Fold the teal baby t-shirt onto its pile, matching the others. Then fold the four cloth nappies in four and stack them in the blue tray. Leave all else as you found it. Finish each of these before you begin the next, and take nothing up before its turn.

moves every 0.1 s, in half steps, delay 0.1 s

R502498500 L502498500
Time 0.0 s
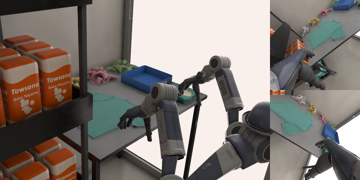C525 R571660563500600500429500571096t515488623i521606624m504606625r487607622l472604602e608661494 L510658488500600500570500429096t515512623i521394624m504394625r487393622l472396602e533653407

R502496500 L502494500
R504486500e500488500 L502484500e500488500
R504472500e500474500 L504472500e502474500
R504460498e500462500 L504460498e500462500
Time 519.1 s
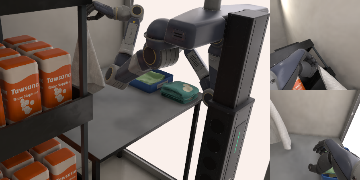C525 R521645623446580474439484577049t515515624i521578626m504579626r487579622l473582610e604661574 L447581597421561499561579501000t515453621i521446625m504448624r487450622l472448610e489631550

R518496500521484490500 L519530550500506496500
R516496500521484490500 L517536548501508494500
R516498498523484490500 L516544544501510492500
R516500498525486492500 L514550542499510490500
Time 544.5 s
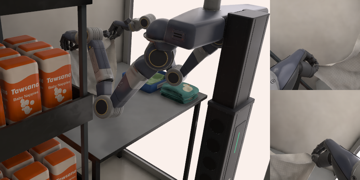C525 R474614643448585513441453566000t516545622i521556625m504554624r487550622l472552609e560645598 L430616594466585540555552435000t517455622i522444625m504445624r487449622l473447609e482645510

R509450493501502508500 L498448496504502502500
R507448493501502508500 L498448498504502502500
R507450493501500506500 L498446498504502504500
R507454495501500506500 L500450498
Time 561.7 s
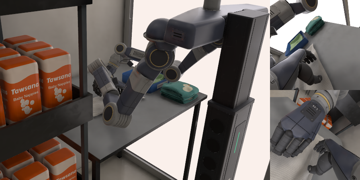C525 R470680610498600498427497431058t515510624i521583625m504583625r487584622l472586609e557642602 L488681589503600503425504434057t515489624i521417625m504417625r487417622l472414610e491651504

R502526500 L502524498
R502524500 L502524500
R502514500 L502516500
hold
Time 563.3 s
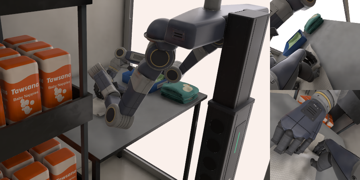C525 R470686610498600498427497432022t516533622i521568624m504571624r487569622l472571609e558642601 L489686589503600503425504434026t515469622i521429625m504427624r487429622l472428610e493652504

Rt499491502i500504501m500502501r500503500l500503500 Lt500508502i500498501m500499501r500498500l500497500
Rt499487502i500507501m500505501r500508500l500508500 Lt500512503i500496501m500497501r500493500l500493500
Rt500486501i500507500m500506500r500509500l500509500 Lt500513502i500495500m500496501r500493500l500492500
Rt500487501i500505500 Lt500514502i500494500
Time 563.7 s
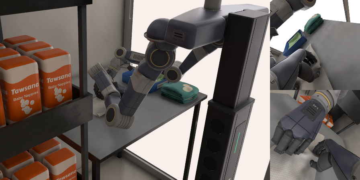C525 R470685610498600498427497432033t515526624i521573625m504574625r487573622l472575609e558642602 L489685589502600503425504434030t515472623i521427625m504425625r487426622l472424610e493652504

Rt500488501 Lt501515502
Rt500490500 Lt501515501i500497500m500498500
Rt500492500 Lt501515501i500499500
Rt500503500i500499500r500495500l500495500 Lt501512501i500503500m500502500r500502500l500502500
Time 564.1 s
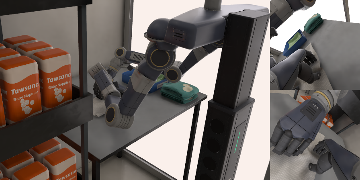C525 R470685610498600498427497432046t515516624i521577625m504577625r487577622l472579609e558642602 L489685589502600503425503434042t514479623i521422625m504422625r487423622l472420610e493652504

Rt501514499i500495500m500497500 Lt501498501i500502500m500502500r500504500l500505500
Rt501523496i500490498m500495499 Lt502486498i500506499m500504499
Rt502525495i500489498m500494499 Lt502479496i500508499m500505499
Rt502519495i500490498m500494499r500497500l501497500 Lt502480496i500508499r500502500
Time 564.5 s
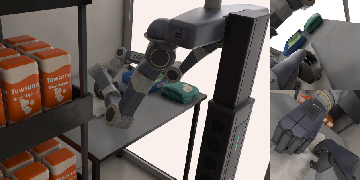C525 R470686610498600498427497432026t516531622i521569624m504574624r487572622l472574609e558642602 L488685589501600503425503434035t515476623i521426625m504425625r487427622l472425610e492652504

Rt501506499i500496500r500496500l501496500 L502508498t502486497i500507499m500505499r500503500l501503500
Rt499497502r500495500l500495500 Lt501496500r500504500l501504500
Rt499494503i500500501m500498501r500496500l500496500 Lt500500501i500504500m500503500r500505500l500505500
Rt499493503i500501501m500499501r500498500l500498500 Lt500503502m500502501r500504500l500504500
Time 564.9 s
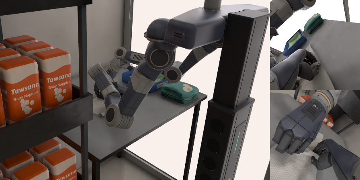C525 R470686610498600498427497432013t516539621i521564624m504569624r487568622l472569609e558642601 L488686589502600503425504434013t516460620i521433624m504431624r487430622l473428610e493653504

Rt499487503i500503501m500499501r500501500l500501500 Lt500501501i500502500r500503500l500503500
Rt499487503i500504501m500499501l500502500 Lt500497500i500504500m500503500r500502500l500503500
Rt499492502i500501501m500497501r500499500l500499500 Lt501495498i500505499m500504499r500502500
Rt500501500i500499500m501500500r500496500l500496500 Lt501493498i500506499m500505499r500502500l500502500
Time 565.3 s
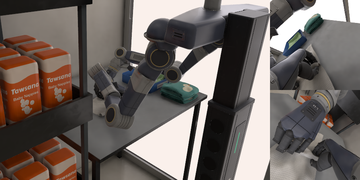C525 R470685610498600498427497432023t516530624i521567625m504568625r487568622l472570609e558642601 L489686589503600503425504434011t516460621i521435624m504433624r487434622l472433610e493652504

Rt501511498i500494499m500498499 Lt501494498i500506499r500503500l500502500
Rt501518494i499490497m500497498r500497500l500497500 Lt500497500i500504500
Rt501517494 Lt500497499m500502500r500502500l500502500
Rt501514495i500492497m500496499r500498500l500498500 Lt501495498i500505499m500503500r500502500l500502500
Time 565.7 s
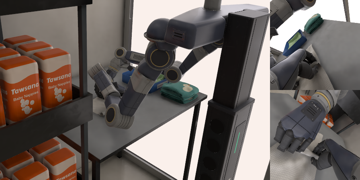C525 R470686610498600498427497432009t516540621i521562624m504566624r487563622l472565609e558642602 L489686589503600503425504434004t516456620i521438624m504437623r487437622l472435610e493653504

Ri500492498 Lt501494498i500506499r500502500l500502500
Lm500503500
Rt500507497i500493498m500497500r500498500l500499500 Lr500501500l500501500
Rt500508497i500492498l500498500 Lt501493498i500506499r500502500l500502500
Li500507498m500503499
Rt500509497i499491498m500497500r500498499l500498500
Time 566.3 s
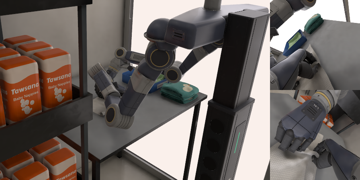C525 R470686610498600498427497432001t517545620i521560624m504562624r487561622l472562609e558642601 L489686589503600503425504434002t516455620i521439624m504438624r487440622l472438610e493652504

Ri499491497m500496499 Lt501492497m500504499r500501500l500501500
Rt500510496r500498500l500498500
Rt500511496i500490497m500496499r500498500
Li499508498r500501500
hold
Rt500511495i499488496m500496498r500498500l500499500 Ll500501500
Rt500512495
Rl500499500 Lm501504499
hold
L500506498
R500486498502498498500 L500490498
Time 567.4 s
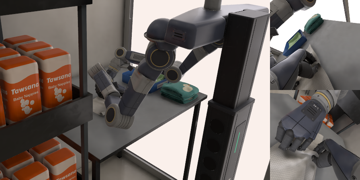C525 R471685610498600498427497432000t517546621i521561625m504561624r487557622l472559609e558642602 L489686589503600503425504434001t515455621i521439625m504440624r487442622l472440610e493652504

R500464498 L500470498r500501500
R500450498504498496500 L502452498t502491497i500508498
R502446498504498496500 L504446498l500501500e476486504
R502446498504498496500m501496499 L502448498m500504499r500501500
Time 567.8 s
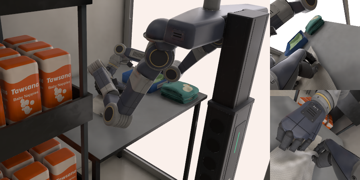C525 R470679610500600500428499431000t517546621i520561625m504560624r487557622l472559609e557641602 L488680589502600503425504434000t515455621i521440625m504440624r487442622l472440610e491652505

R502450498502498496500 L502450498500500498500t501490496i500509497
R500452500502498496500 L502452500r500501500l501501500
R502452500504498496500l500499500 L502454500502500498500m500504498r500501500
R502452500504498496500 L502454500502500498500
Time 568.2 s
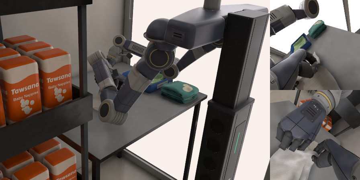C525 R470668610502600502429503430000t517546621i520561625m504560624r487556622l472559609e554638604 L488669589503600503425504434000t516455621i521440625m504440625r487443622l472441610e486649506

R504452502505500494500r500499500 L504452502502500498500
R505450509505500494500 L505450509502500498500
R507448515504500496500 L507448515502500496500
R508446521504500496500 L508448521502500496500
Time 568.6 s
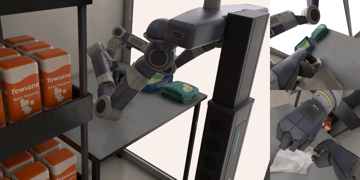C525 R471658611506600506430508429000t517545621i520561625m505560624r487556622l472558609e550634605 L489658590505600505425507434000t516455621i521440625m504441625r487444622l473442610e482646508

R510448525505500494500i500487496 L512450525502498496500
R511454527505500494500 L513454527505498494500
R513460529505500494500 L515458530
R515468530505500494500t500513494m500495498 L517468532504500496500
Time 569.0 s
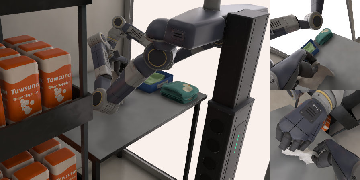C525 R472647616509599509430513430000t517545621i521560625m505560624r487556622l472558609e547627609 L490648595508599507426511434000t516455621i521440625m504441625r487444622l473442610e477641514

R517476530505500494500 L517478532504500496500
R517486532505500494500 L517488532504498496500e492486519
R519492532505500494500 L519492534
R523494534506500497500 L523496536502500496500
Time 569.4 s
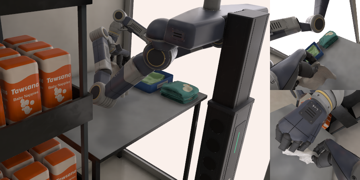C525 R475642623513598513431518430000t517545621i521560626m504559624r487556622l472558609e546623613 L494642602510599510427514434000t516455621i521440625m504441625r487444622l473442610e475638520

R526496539506500497500 L526496539502498496500
R528498541504500496500 L528496541504498498500
R528496541505500494500 L530496543504498498500
R530496543505500494500 L532496543
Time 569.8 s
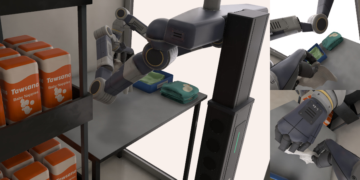C525 R480641632516597516431523431000t517545621i521560626m504559624r487556622l472558609e548622617 L499642611512599512428517433000t516455621i521440625m504441625r487444622l473442610e476636525

R532498541504500496500 L532496541502498498500
R532498537504500496500 L534498540504498496500
R533498533505500494500 L535500536
R533500531505500494500 L535502534504500496500
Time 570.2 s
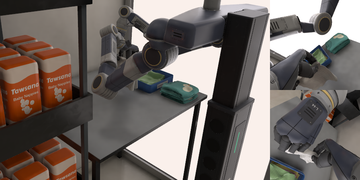C525 R487641642520596520432528432000t517545621i521560626m504559624r487556622l472558609e550621621 L505641621514598514429520433000t516455621i521440625m504441625r487444622l473442610e477634532

R533504531507500495500 L533504531504498496500
R533510529507500495500l500499500 L533508529504498496500
R533512527505500494500 L533514529504498496500
R531516527505500494500 L533518529504498496500
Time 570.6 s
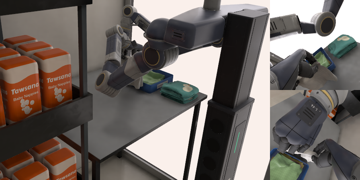C525 R494642649523594524433533433000t517545621i521560626m504559624r487556622l472557609e554621624 L512642629517597516430523433000t516455621i521440625m504441625r487444622l473442610e480634537

R531518527507500495500 L533518527504498496500
R531520527505500494500r500499500 L533518527e511500515
R533518527504500496500 L533518529504498498500e510498517
R531518527504500496500 L533516529504498498500
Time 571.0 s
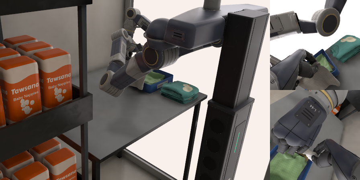C525 R500646656527592527435538435000t517545621i521560625m504559624r487556622l472557609e557624626 L520647636519596518431526432000t516455621i521440625m504441625r487444622l473442610e484635541

R531516527 L531516529502498496500
R531516527502500496500 L531516529502498496500
R531516529504500496500 L533518529504496498500
R529518529 L533518529
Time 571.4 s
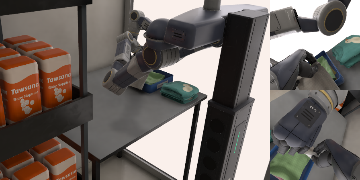C525 R507650663529591529436541435000t517545621i521560625m504559624r487555622l472557609e562626628 L526651643521596520433529432000t516455621i521440625m504441625r487444622l473442610e487634545

R529520527502500498500 L531520527502498498500
R530520525502500498500 L529520527502498498500
R530520525502500498500 L529522527
R528522525502500498500 L528522525502498500500
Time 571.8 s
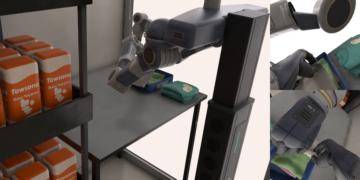C525 R514654669531590531436543436000t517545621i521560625m504559624r487555622l472557609e566627630 L533655650521595522434531431000t516455621i521440625m504441625r487444622l473442610e492634549

R526526523 L528524523502496500500
R526528521502500498500 L526526523
R526528521 L526528523
R524530520 L524530522500498500500
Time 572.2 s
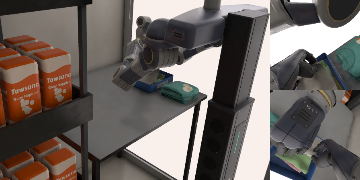C525 R520660675532589532437545437000t517545621i521560625m504559624r487555622l472557609e569629631 L539661656521595523435531430000t516455621i521440625m504441625r487444622l473442610e496633553

R522532520 L524532520
R522534518 L524534518502498500500
R523534516 L522534518502498500500
R515524510502500498500 L515524512
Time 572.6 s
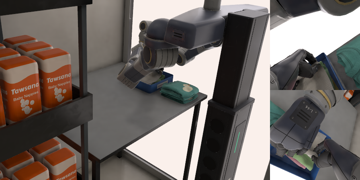C525 R525668680532589532437545437000t517545621i521560625m504559624r487555622l472557609e573630631 L545669662520595523436531429000t516455621i521440625m504440625r487444622l473442610e502632557

hold
hold
hold
hold
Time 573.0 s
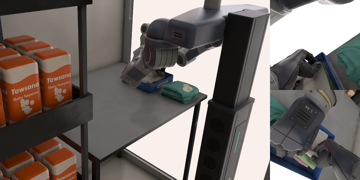C525 R526671682533589532437546437000t517545621i521560625m504559624r487555622l472557609e574631631 L546672664520595523437531429000t516455621i521440625m504440625r487444622l473442610e505631559

hold
hold
R498496496
hold
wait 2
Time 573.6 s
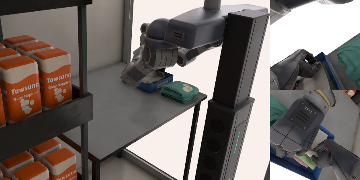C525 R526671682533589532437546437000t517545621i521560625m504559624r487555622l472557609e574631631 L546672664520595523437531429000t516455621i521440625m504440625r487444622l473442610e505631559

R502504498498500504500 L502502498498500502500
R504508500495500506500 L504508500495500506500
R506510501495500506500 L504510502493500507500
R506510503496500504500 L504508500493500505500
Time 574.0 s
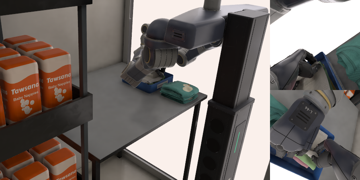C525 R526672682531590531436544436000t517545621i521560625m504559624r487555622l472557609e574631631 L547673664519596522436528429000t516455621i521440625m504440625r487444622l473442610e505630560

R504506500498500502500 L504504500496500504500
R504498500m500496499 L504500500i499509497
R504496500t500508497i499490497m500497499r500501500l500501500 L504496500500500502500t501495498i499507498m500503499r500499500l500499500
R504496500t499496501i500497499m500501500r500505500l500505500 L504496500498500502500t500505501i499502499m500499500r500496500l500496500
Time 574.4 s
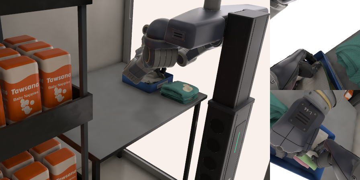C525 R527673683529591529436541435000t517545621i521560625m504559624r487555622l472557609e575631631 L547675665516597518435524428000t516455621i521440625m504440625r487444622l473442610e507628562

R504498500t498488503i500501500m500503501r500507500l500507500 L504498500t500512503i500498500m500498500r500494500l500494500
R506498503t498486503i500503500m500503501r500507500l500507500 L504498500500500502500t500515503i500496501m500496501r500493500l500494500
R504496502t498485502i500506500m500505501r500506500l500506500 L502498500500500502500t500513502i500494501m500495501r500494500l500494500
R504494500t499493500i500503500m500502500r500503500 L502494500t500507500
